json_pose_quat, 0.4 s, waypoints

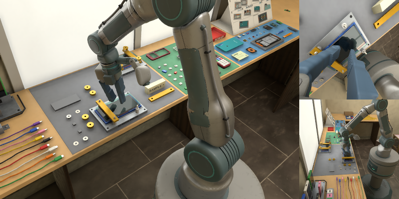R 423 -144 70, -24 -5 -97, -95 -17 24, 26. Base. Camera 22 474 760, 30 -67 -68, -88 -47 6
{"arm": {"position": [0.423, -0.144, 0.070], "rotation": [0.096, 0.761, -0.637, -0.078], "gripper": 0.026}, "base": [0.000, 0.000, 0.000]}

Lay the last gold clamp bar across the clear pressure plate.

{"arm": {"position": [0.407, -0.173, 0.070], "rotation": [0.070, 0.526, -0.841, -0.106]}, "base": [0.000, 0.000, 0.001]}
